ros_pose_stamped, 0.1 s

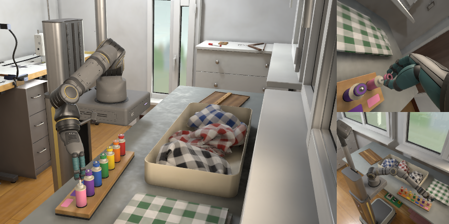R 259 -609 120, 3 -4 -100, 62 -79 5, 13, tips 13 26 105, 20 52 105, 5 51 105. Base. Camera 724 -1328 580, -27 91 -32, 95 30 2
pose: {position: {x: 0.2588, y: -0.6094, z: 0.1202}, orientation: {x: 0.945, y: 0.326, z: 0.007, w: 0.023}}
gripper: {position: 0.0130}
thumb: {thumb_x: 0.0129, thumb_y: 0.0257, thumb_z: 0.1046}
index: {index_x: 0.0200, index_y: 0.0522, index_z: 0.1051}
middle: {middle_x: 0.0049, middle_y: 0.0505, middle_z: 0.1054}
base: {forward: 0.0000, left: 0.0000, turn_left: 0.000}

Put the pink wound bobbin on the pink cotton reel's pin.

pose: {position: {x: 0.2594, y: -0.6081, z: 0.1196}, orientation: {x: 0.945, y: 0.327, z: 0.007, w: 0.023}}
gripper: {position: 0.0002}
thumb: {thumb_x: 0.0131, thumb_y: 0.0339, thumb_z: 0.1026}
index: {index_x: 0.0192, index_y: 0.0480, index_z: 0.1038}
middle: {middle_x: 0.0049, middle_y: 0.0463, middle_z: 0.1038}
base: {forward: 0.0000, left: 0.0001, turn_left: 0.000}
